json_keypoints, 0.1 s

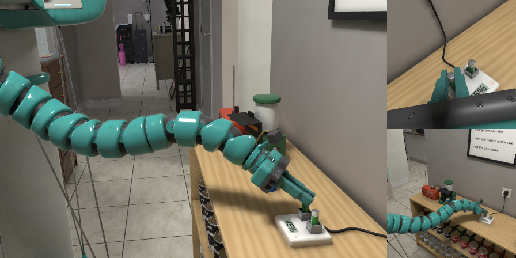R 830 186 72, 84 18 -51, 21 -98 0, 13. Camera 1092 -517 464, -61 74 -30, 78 63 -3
{"arm": {"points": [729.0, 163.9, 133.8, 826.4, 201.5, 72.4, 833.3, 169.5, 72.4]}}

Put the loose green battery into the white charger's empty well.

{"arm": {"points": [728.8, 163.0, 128.0, 827.5, 194.4, 66.5, 831.7, 174.8, 66.6]}}
